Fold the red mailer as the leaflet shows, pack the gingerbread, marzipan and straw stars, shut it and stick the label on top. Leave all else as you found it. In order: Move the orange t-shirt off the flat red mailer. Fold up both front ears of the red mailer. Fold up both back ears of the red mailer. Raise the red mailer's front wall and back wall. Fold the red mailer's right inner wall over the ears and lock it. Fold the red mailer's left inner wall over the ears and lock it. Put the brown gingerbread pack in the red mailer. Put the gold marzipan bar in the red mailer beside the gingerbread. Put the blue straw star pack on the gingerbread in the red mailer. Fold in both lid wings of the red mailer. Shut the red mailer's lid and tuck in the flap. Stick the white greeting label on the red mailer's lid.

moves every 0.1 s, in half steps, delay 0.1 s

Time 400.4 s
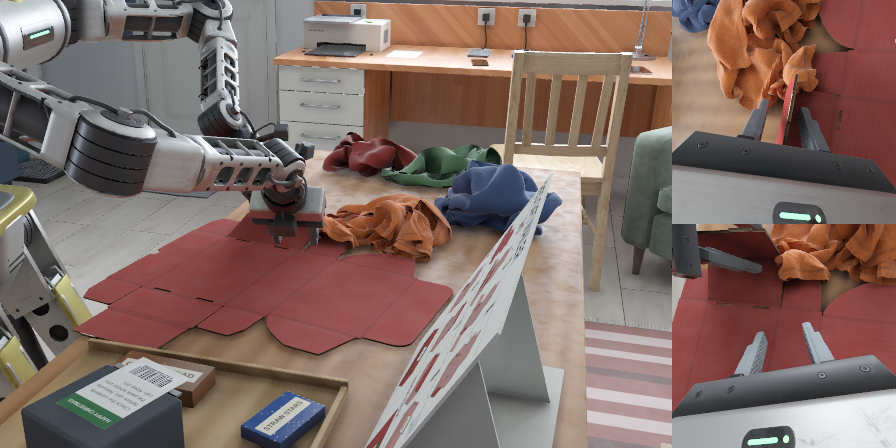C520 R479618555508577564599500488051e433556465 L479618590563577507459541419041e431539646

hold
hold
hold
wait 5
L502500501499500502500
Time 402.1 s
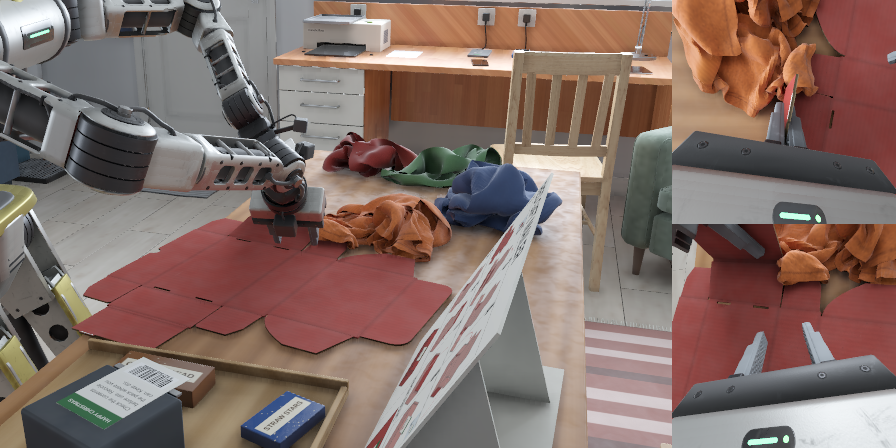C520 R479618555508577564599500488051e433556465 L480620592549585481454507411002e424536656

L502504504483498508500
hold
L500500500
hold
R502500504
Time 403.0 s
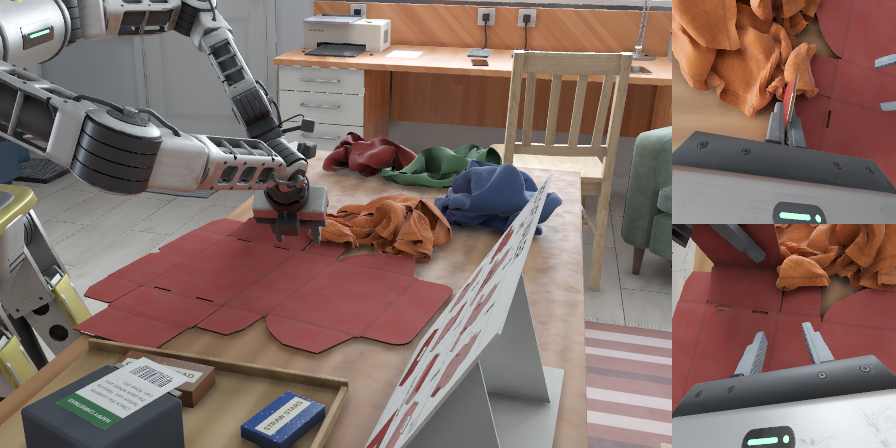C520 R480618559508576564599500488051e434557468 L481621593545585473455496411002e421536658

R517506547
R515508546503502499500
R514512545503502499500e506508545
R512518544503502499500e504508545
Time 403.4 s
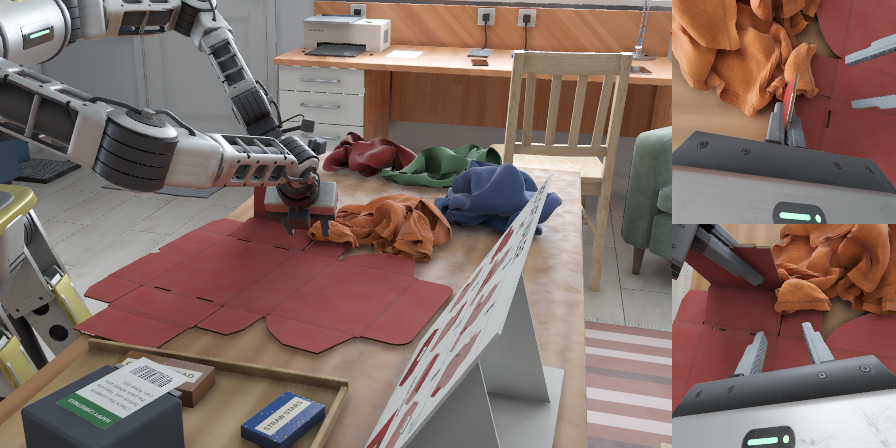C520 R484619569508575566599501488051e436559478 L481621593545585473455496411002e421536658

R510522543
R507524540503500499500
R505522537
R505518529
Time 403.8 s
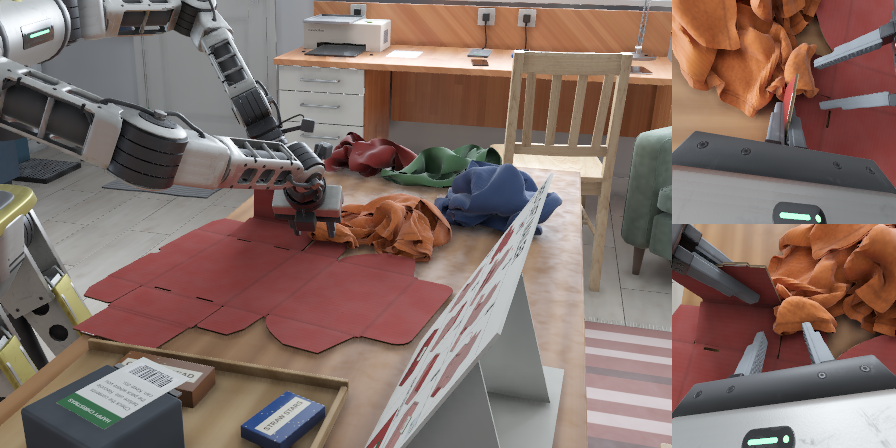C520 R486624578508574567599501487051e436562489 L481621593545585473455496411002e421536658

R503510517501502498500
hold
hold
hold
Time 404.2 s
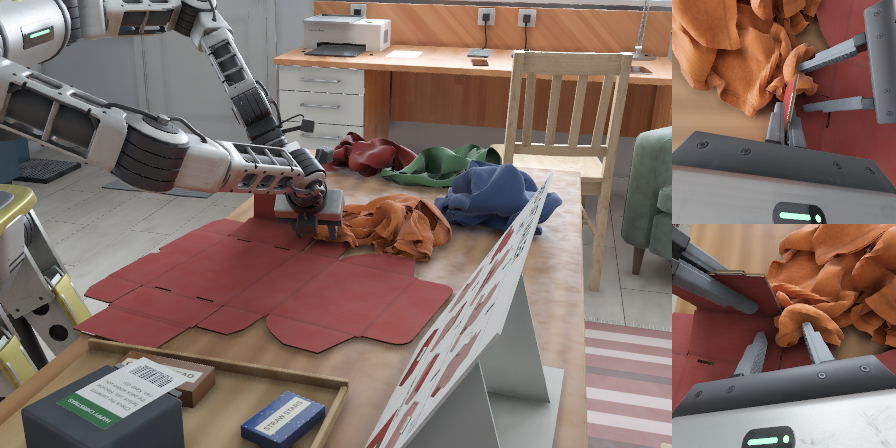C520 R486626582509573568599500486051e436564494 L481621593545585473455496411002e421536658

hold
R500500500500500500460
R500500500500500500460
R500500500500500500460
R503500499500500500494
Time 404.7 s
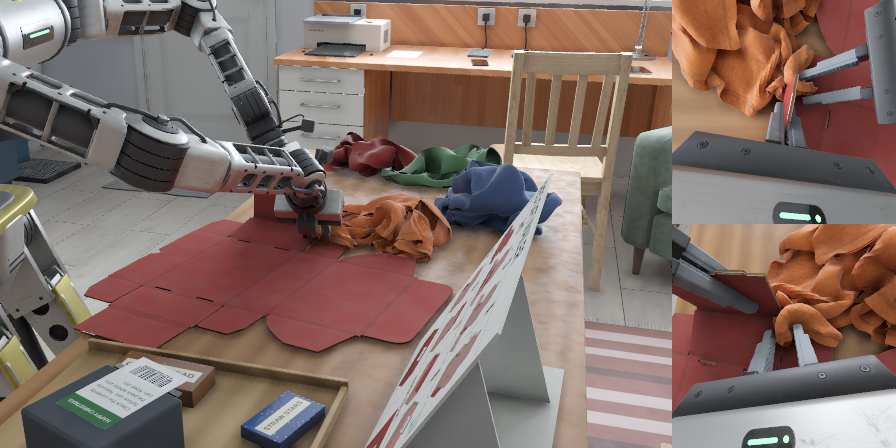C520 R486626583509573568599500486013e436564494 L481621593545585473455496411002e421536658

hold
R499500502
hold
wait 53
R499500497
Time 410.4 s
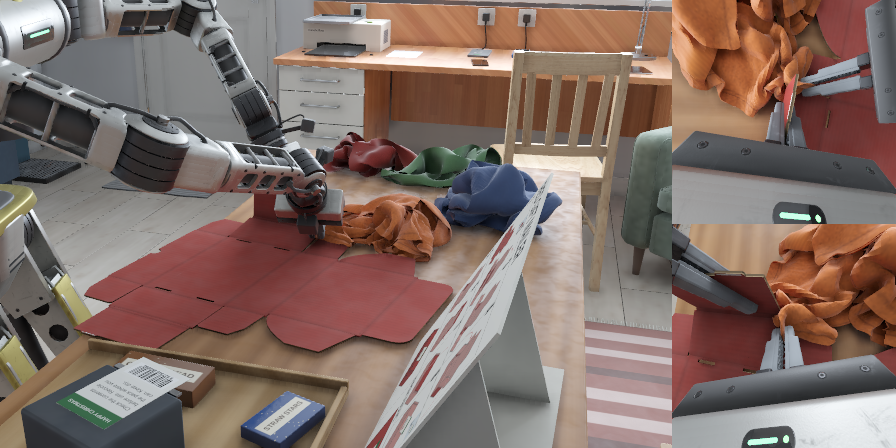C520 R486626582509573568599500486005e436564494 L481621593545585473455496411002e422536658

R497498493
R497496491
R495496489
R495496489
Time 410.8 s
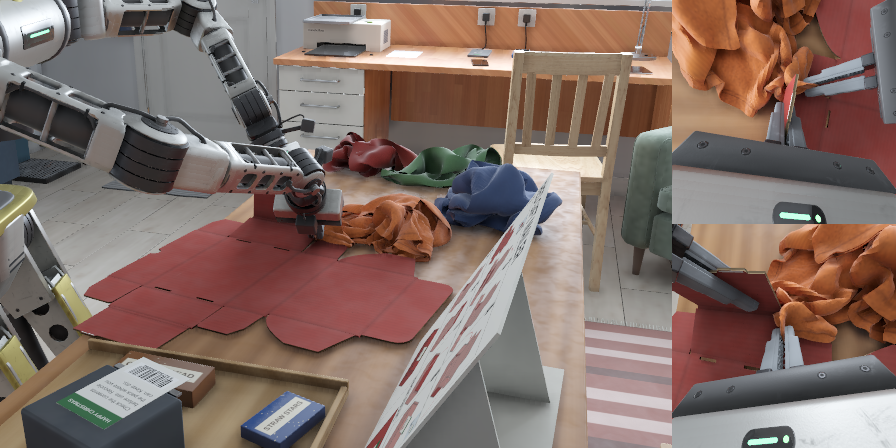C520 R486625581509573568599500486005e436564492 L481621593545585473455496411002e422536658

R495496489
R497496491
R498496489
R495496489
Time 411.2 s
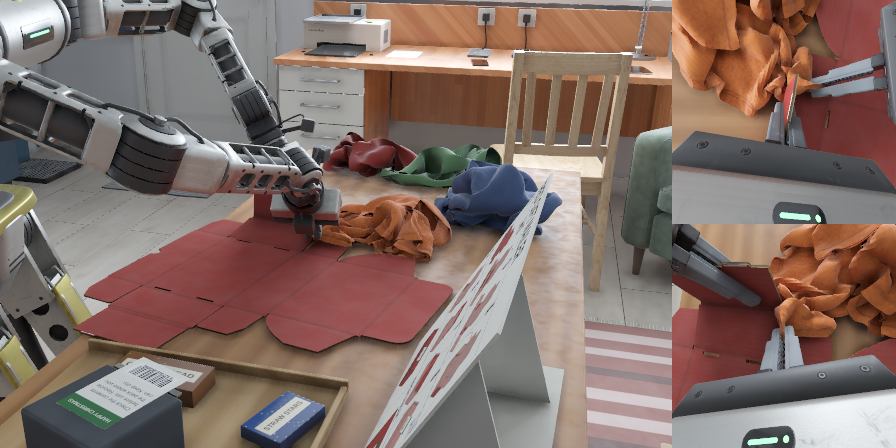C520 R485625579509573568599500486005e436564489 L481621593545585473455496411002e421536658

R495496489
R496496488
R498494489
R497494491
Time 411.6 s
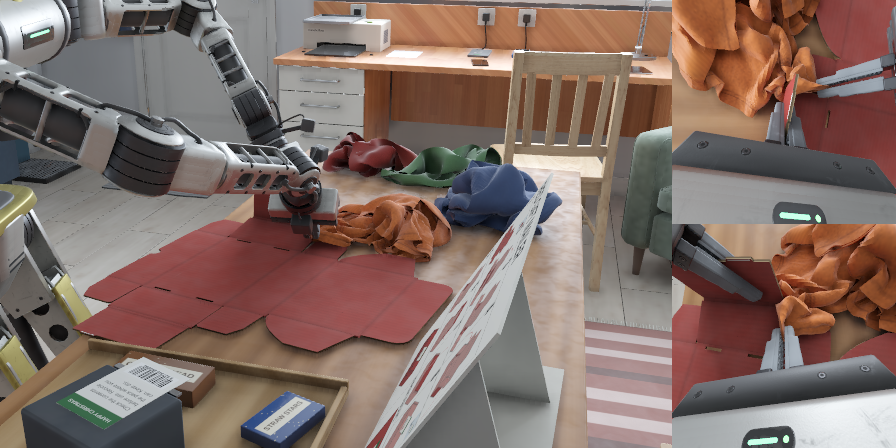C520 R484624577509573568599500486005e436563486 L481621593545585473455496411002e421536658

R496496488
R496496488
R496494488
R496494488
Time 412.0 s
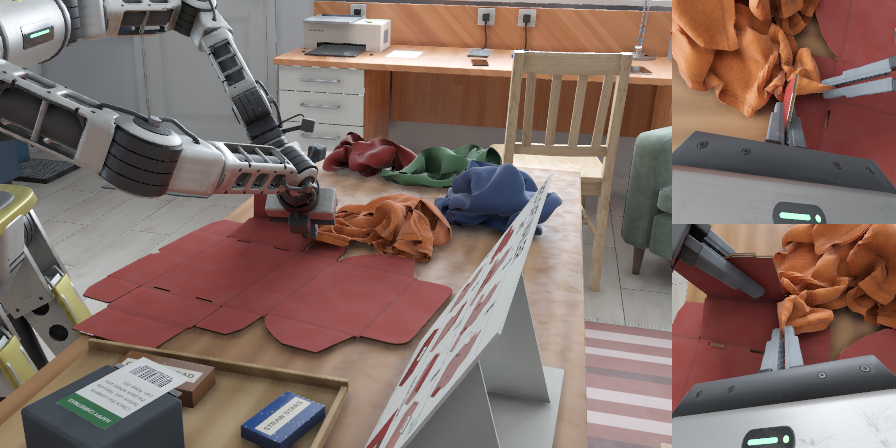C520 R483623575509573568599500486005e436562483 L481621592545585472454495411002e421536658

R497494486
R498494484
R497494486e503488485
R497494486
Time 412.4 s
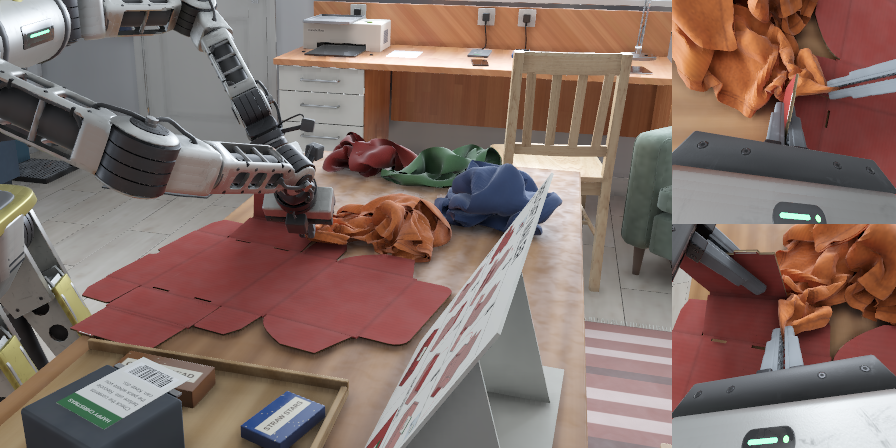C520 R482622573509573568599500487005e435562481 L481621592545585472454495411003e421536658

R498494484
R495494485
R497494486
R497496486
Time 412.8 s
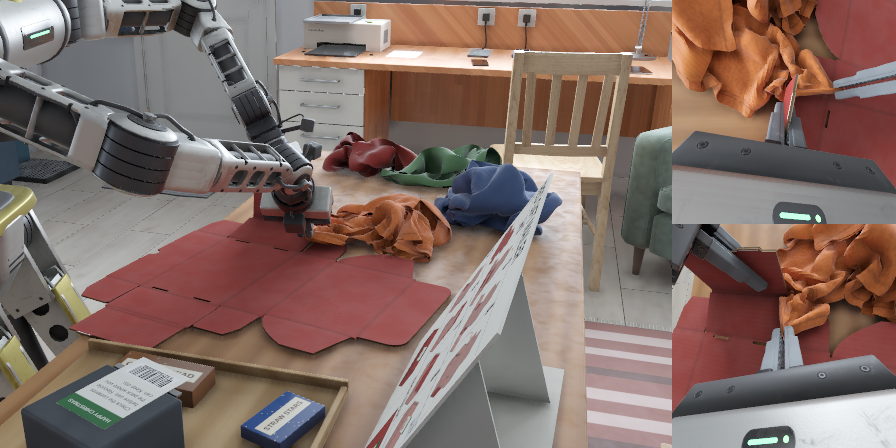C520 R482621571509573568599500486005e436560478 L480621592545585471454495412003e421536659

hold
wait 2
R501498496
R500496493
R499496490
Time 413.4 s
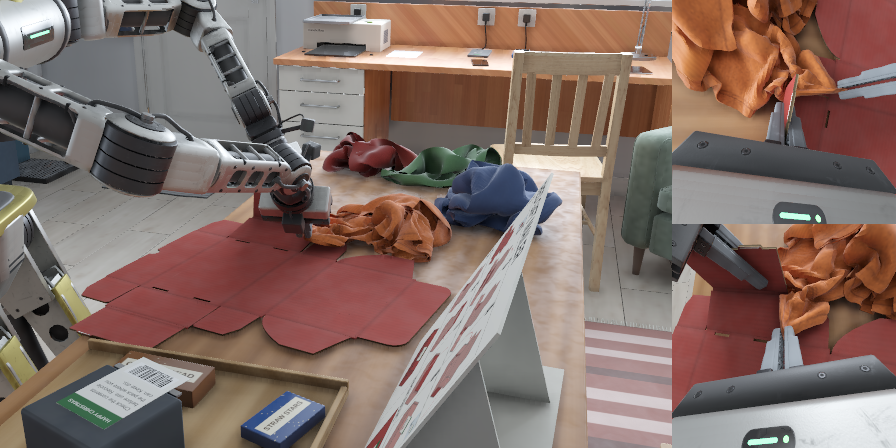C520 R481621570509573568599500486005e435560477 L480621592545585471454495411003e421536659

R499496487
R499496487
R502496487
R500496493500500500495
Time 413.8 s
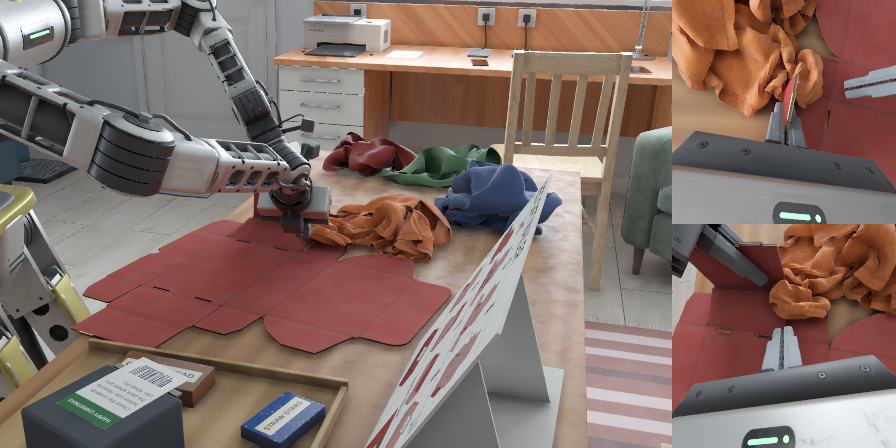C520 R481620568509573568599500486003e435560475 L481621593545585473455496411003e421536659

R499498497
hold
R500500500
hold
R502500501501502498537 L500500500
R506498502506510499500
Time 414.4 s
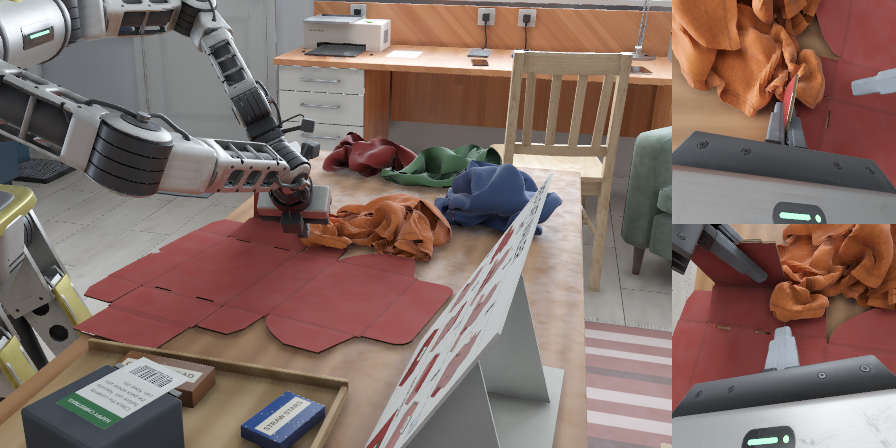C520 R481620567509573568599500486000e435559474 L481621593545585473455496411002e421536659

R509498504508516498540
R511498505511518498537
R513498506511518498540
R511500505509518497536
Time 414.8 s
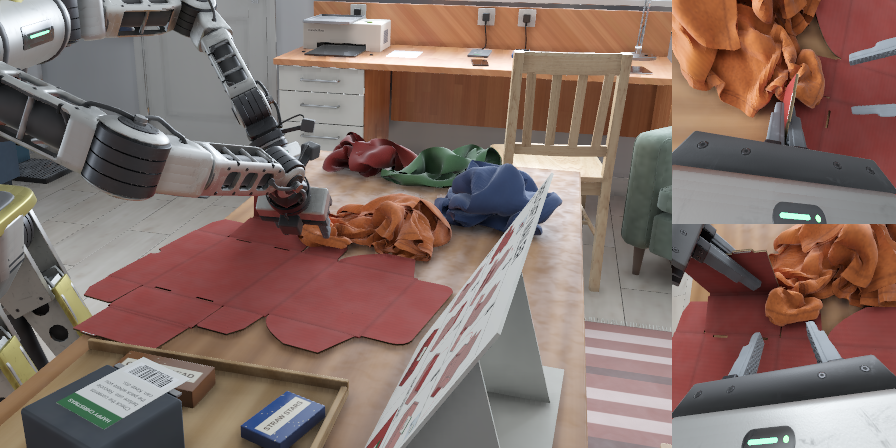C520 R483619568517569570597500477074e434560472 L481621593545585473455496411002e421536659

R509498504509516497500
R505498503
R504502505
R509510515
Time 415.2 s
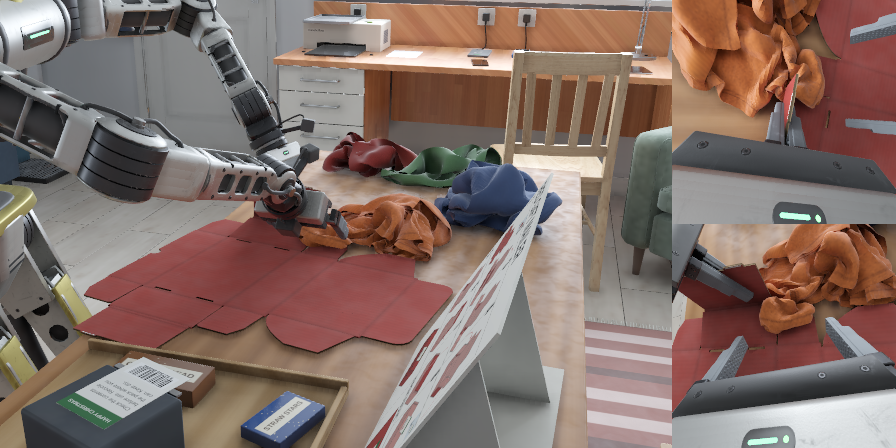C520 R485619569526564572594500467110e434560471 L481621593545585473455496411002e421536659

R511516527
R512520532
R512518532
R514518530
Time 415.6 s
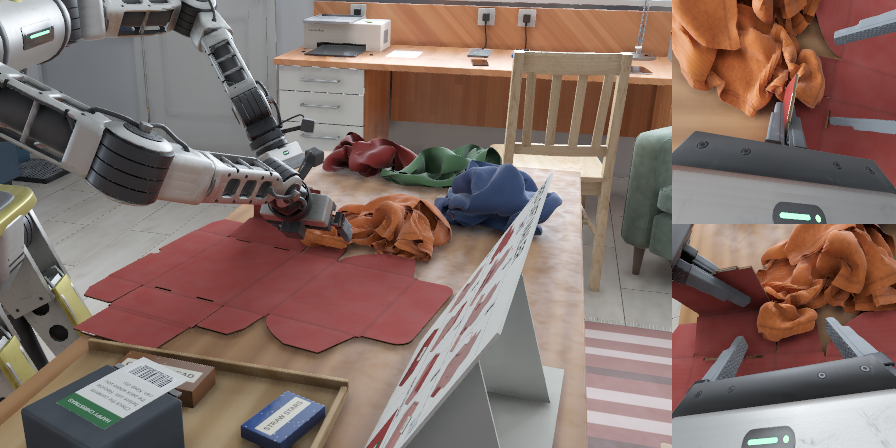C520 R487622574525564572594500467110e434563477 L481621593545585473455496411002e421536659

R514518530
R513516528
R507514522
R505506511500502500500
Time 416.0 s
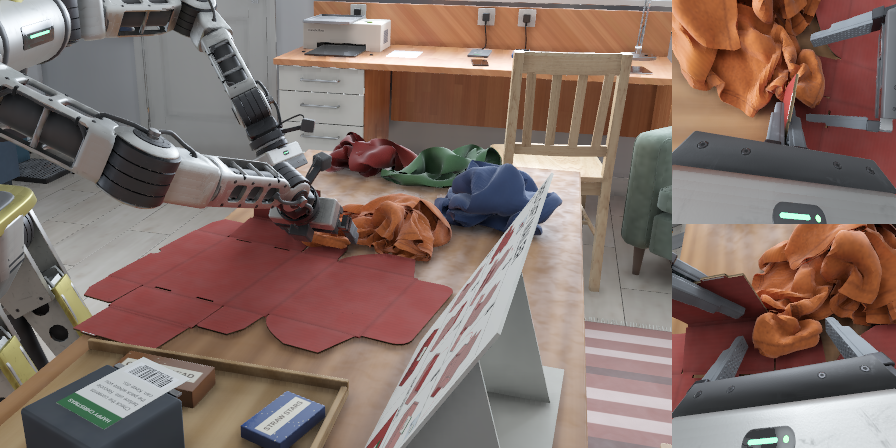C520 R490626580525564572594500467110e434567486 L481621593545585473455496411002e421536659

R502502504500502500482
R499502502
R496502502498500499465
R498502499
